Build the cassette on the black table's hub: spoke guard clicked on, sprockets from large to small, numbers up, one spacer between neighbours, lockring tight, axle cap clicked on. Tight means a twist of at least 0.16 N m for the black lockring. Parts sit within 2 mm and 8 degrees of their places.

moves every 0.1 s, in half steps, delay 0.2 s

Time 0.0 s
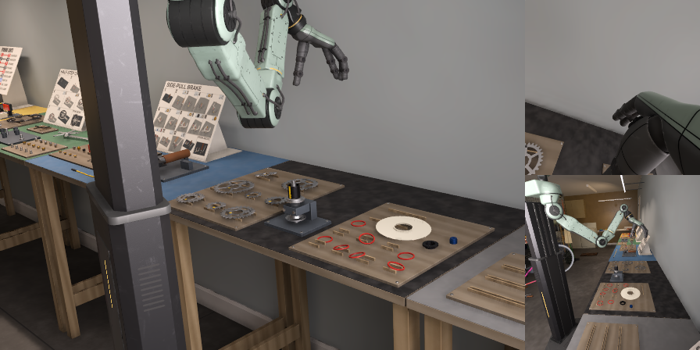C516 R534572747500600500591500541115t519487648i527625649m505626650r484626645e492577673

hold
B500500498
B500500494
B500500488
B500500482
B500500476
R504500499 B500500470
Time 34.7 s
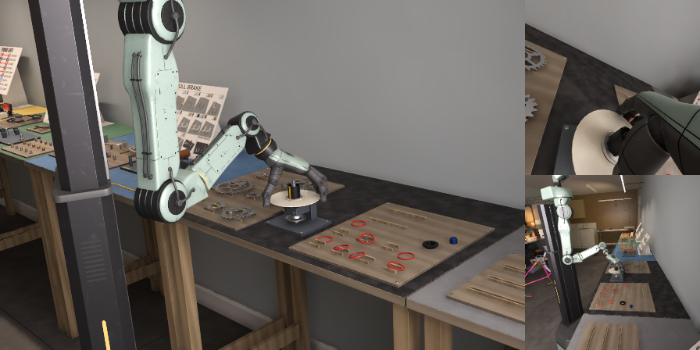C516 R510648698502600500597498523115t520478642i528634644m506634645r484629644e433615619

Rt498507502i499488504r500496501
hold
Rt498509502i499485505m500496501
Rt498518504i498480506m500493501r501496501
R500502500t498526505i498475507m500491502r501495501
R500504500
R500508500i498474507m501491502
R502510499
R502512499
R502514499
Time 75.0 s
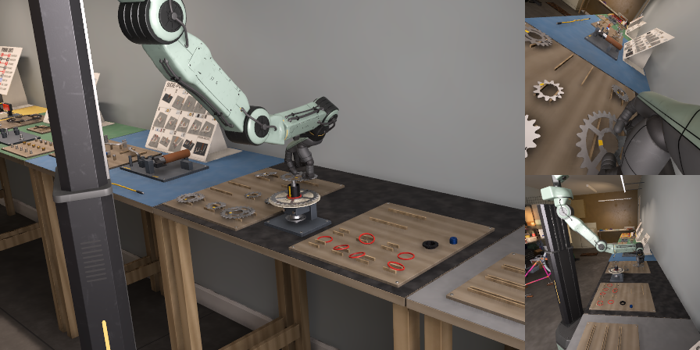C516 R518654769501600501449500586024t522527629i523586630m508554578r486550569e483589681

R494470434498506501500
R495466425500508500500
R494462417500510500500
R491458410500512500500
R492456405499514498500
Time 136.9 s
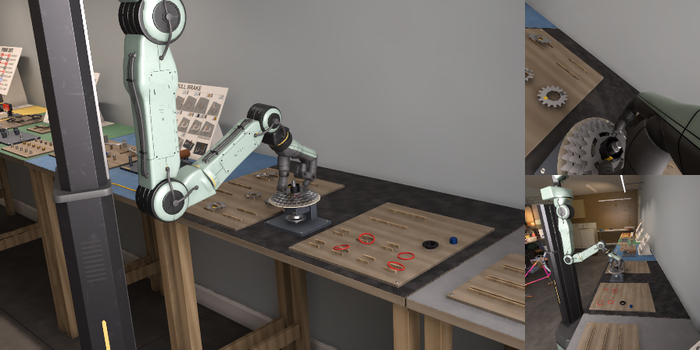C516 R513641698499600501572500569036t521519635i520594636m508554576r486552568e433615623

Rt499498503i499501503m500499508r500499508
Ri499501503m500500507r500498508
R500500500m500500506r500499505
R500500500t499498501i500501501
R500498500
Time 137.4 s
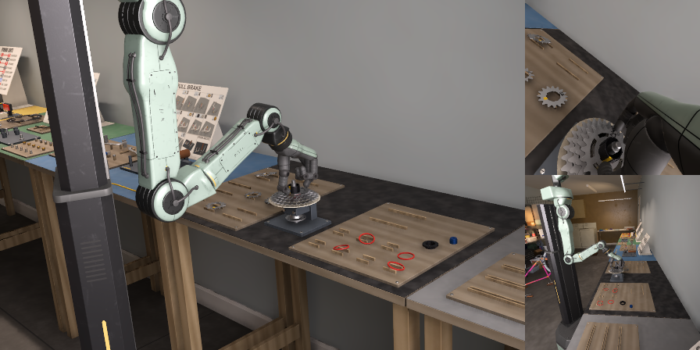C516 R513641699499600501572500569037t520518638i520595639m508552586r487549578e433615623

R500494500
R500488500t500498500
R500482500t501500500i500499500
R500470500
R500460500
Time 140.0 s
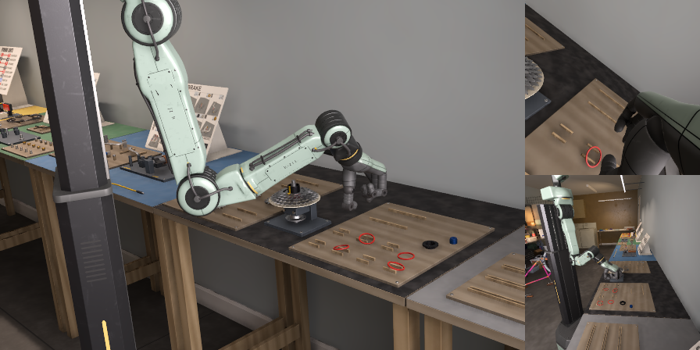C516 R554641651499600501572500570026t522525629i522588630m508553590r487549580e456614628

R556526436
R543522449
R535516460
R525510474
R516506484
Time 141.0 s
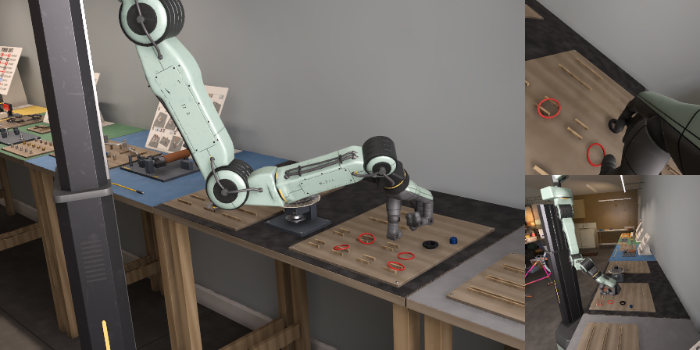C516 R574651628500600500572500570026t522525629i522588630m508553590r487549580e474609620

R500532500500514500500
R497540499500518500500
R498538501500520500500
R498536501499518498500
R497532499499514498500
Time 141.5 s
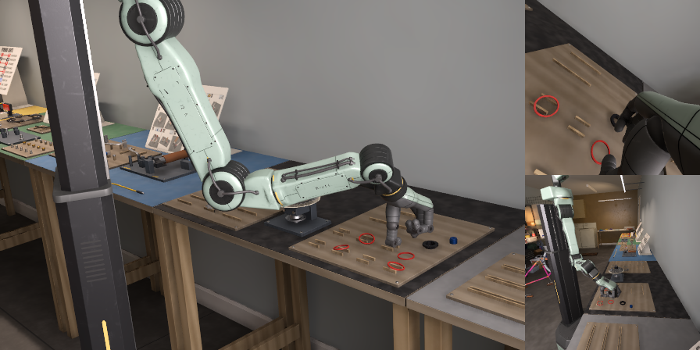C516 R574657628500600500578500563026t522525629i522588630m508553590r487549580e471610621

R500524500
R500520500
R500514500
R500508500
R500504500
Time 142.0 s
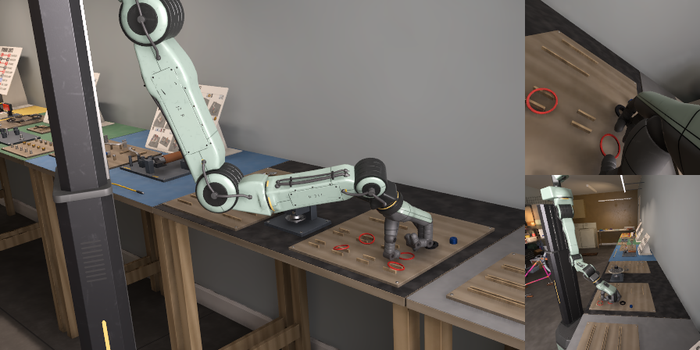C516 R574665628500600500584500555026t522525629i522588630m508553590r487549580e467611623

hold
hold
Rt500503500i500497500
Rt501505500i501493501
Ri501491501
Rt500503500i500496501
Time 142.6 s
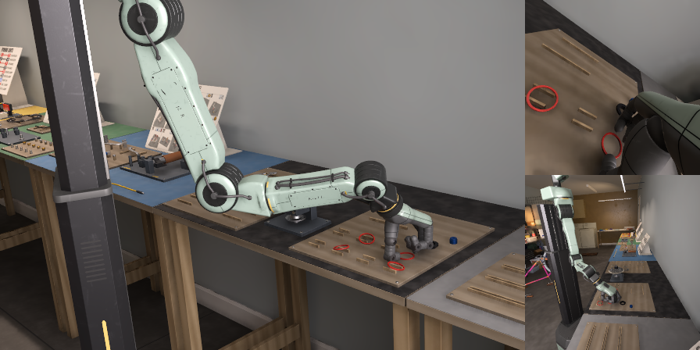C516 R574666628500600500584500555024t522527629i522586630m508553590r487549580e467611623

Rt500498500i500499500
Rt500500499i501498499m500499499r500500498
Rt500502499i501497499m500499496r500500496
Rt500503499i500496499
R500502500t500503499i500496499m500500496r500500496
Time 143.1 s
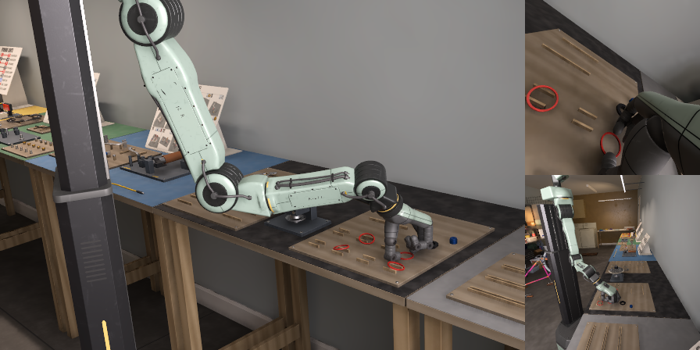C516 R574666628500600500584500555020t522528629i523581630m508552589r487549579e467611623

R500504500m500500496r500500497
Rm500500496r500500497
Rm500500496r500501497
hold
Rm500501497r500501497
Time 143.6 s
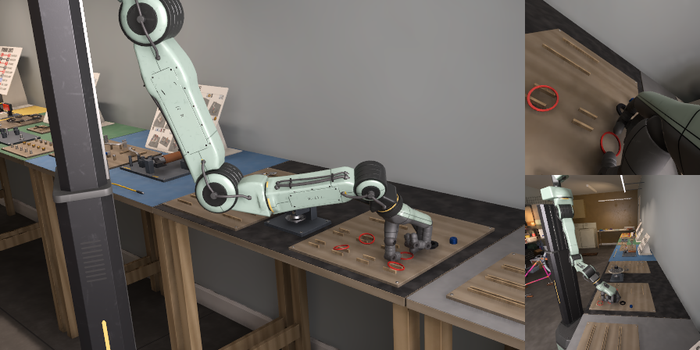C516 R574666628500600500584500555019t522529629i523581630m508552582r487549573e467611623

hold
R500500500
R500498500
R500494500
R500486500
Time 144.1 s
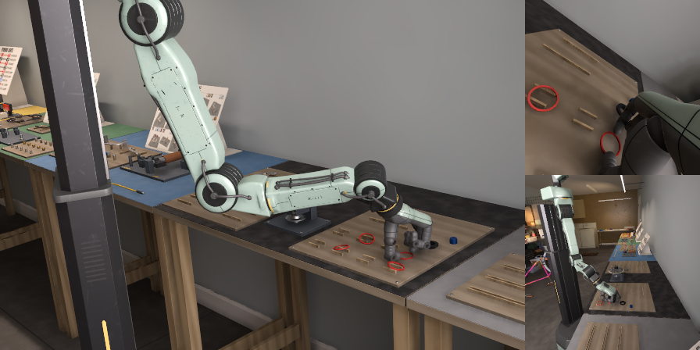C516 R574666628500600500584500555019t522529629i523582630m508553578r487550570e467611623

R500480500
R502478499
R500480500
R500484500
hold
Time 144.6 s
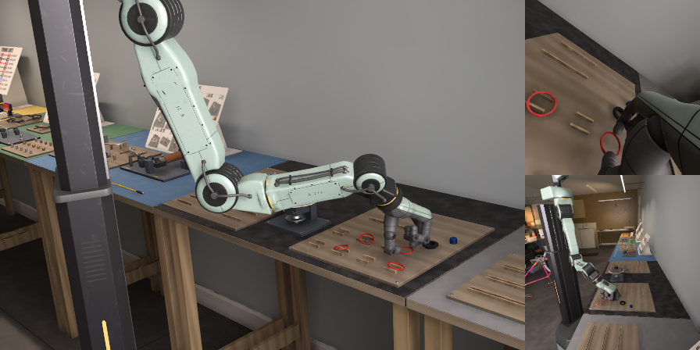C516 R574661628500600500584500555019t522529629i523582631m508553578r487550570e467611623

hold
hold
R488488515
R473474531
R451464553
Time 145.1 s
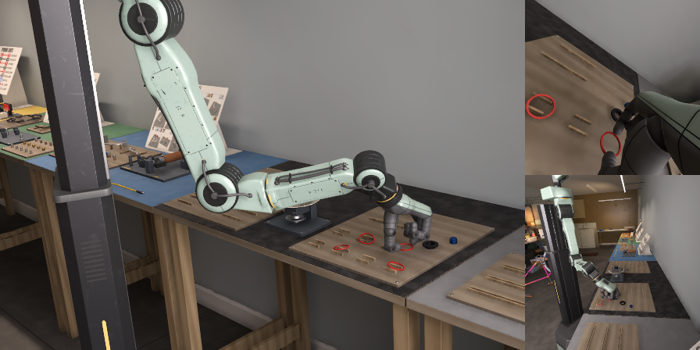C516 R574660628500600500584500555019t522529629i523582631m508553578r487550570e467611623

R434460572
R427458583
R424458584
R424458584
R424458584503500501500
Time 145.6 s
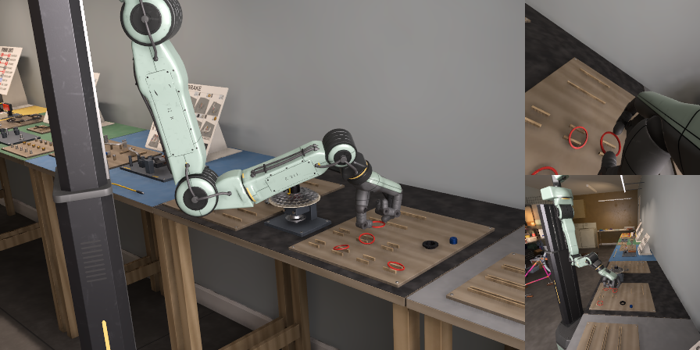C516 R558649645501600500584499554019t522529629i523582631m508553578r487550570e454614627

R424456584
R422458585
R422458587
R424460584
R429468580
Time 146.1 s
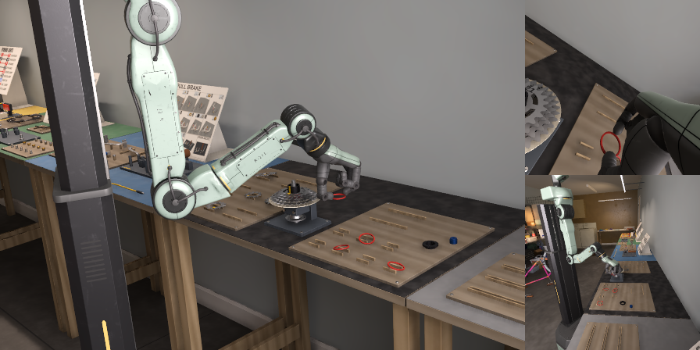C516 R536637668501600500584499554019t522529629i523582631m508553578r487550570e438615628

R434476576503500501500
R439484568
R445492560
R454502550503498501500
R464510542
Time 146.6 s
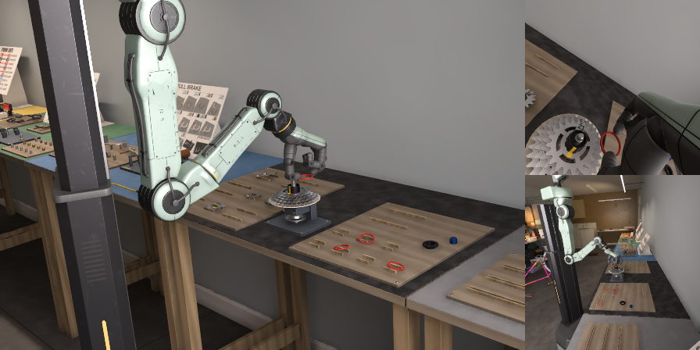C516 R518630689502600500584499554019t522529629i523582631m508553578r487550570e434615624

R479522524
R493528509
R499524503
R500516500
R499510498
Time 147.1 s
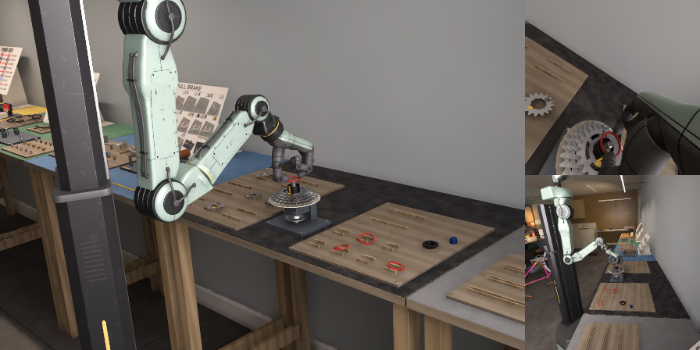C516 R511635696501600501584498554019t522529629i523582631m508553578r487550570e432615621

R499504498
hold
hold
R503502501499500498500
R503504501497500499500
R501504502
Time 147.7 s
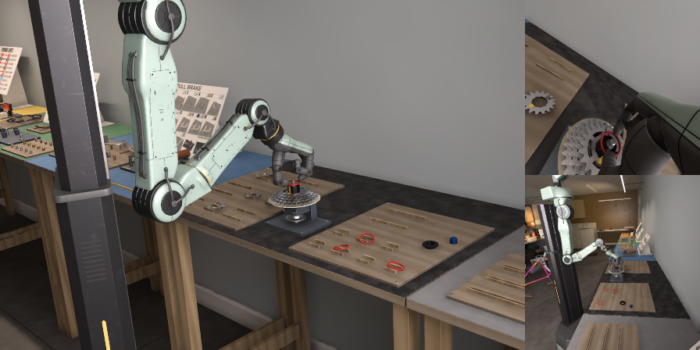C516 R511636696501600501584498554019t522529629i523582631m508553578r487550570e431615620

R500504500
R500504500
R500504500
R500504500
R500504500
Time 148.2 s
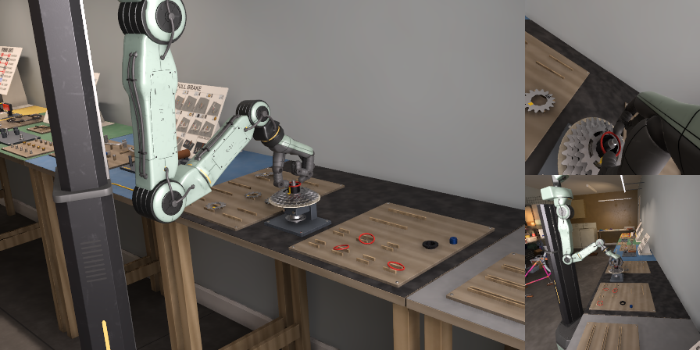C516 R511638696502600500584499554019t522529629i523582631m508553578r487550570e431615620

hold
R500502500
hold
Rt499502499i501495498r500501499
R500502500
R500510500
